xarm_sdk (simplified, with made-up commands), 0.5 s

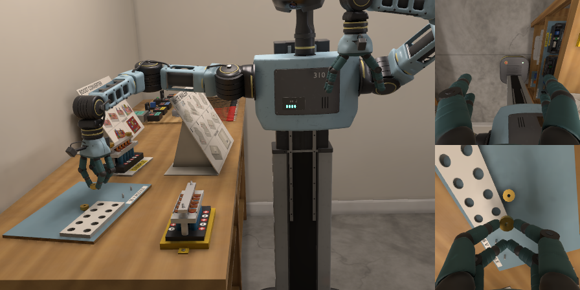R 310 -618 936, 0 0 -100, -49 -87 0, 18, tips 19 -18 130, 19 16 131, -19 5 127, -19 -7 127. L 308 101 1187, 0 0 -100, 0 -100 0, 112, tips 19 66 131, 19 -66 131, -19 -66 131, -19 66 131. Base. Camera 1532 -133 1390, -96 -10 -28, -9 99 -5
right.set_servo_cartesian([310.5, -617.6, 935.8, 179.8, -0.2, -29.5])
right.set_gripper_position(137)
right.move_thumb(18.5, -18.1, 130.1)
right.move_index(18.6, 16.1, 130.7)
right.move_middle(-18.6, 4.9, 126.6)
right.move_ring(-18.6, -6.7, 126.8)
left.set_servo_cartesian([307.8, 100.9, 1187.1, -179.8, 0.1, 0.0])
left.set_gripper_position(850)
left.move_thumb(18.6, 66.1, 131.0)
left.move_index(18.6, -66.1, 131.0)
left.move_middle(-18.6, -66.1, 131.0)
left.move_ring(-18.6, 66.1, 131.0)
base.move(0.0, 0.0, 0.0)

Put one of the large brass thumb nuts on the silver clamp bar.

right.set_servo_cartesian([345.0, -488.6, 1013.7, 180.2, 0.2, 24.3])
right.set_gripper_position(24)
right.move_thumb(18.5, -7.1, 127.2)
right.move_index(18.6, -1.2, 123.8)
right.move_middle(-18.6, -0.5, 124.3)
right.move_ring(-18.6, -1.4, 125.0)
left.set_servo_cartesian([307.8, 101.2, 1187.1, -179.9, 0.2, 0.0])
base.move(0.1, 0.0, 0.0)
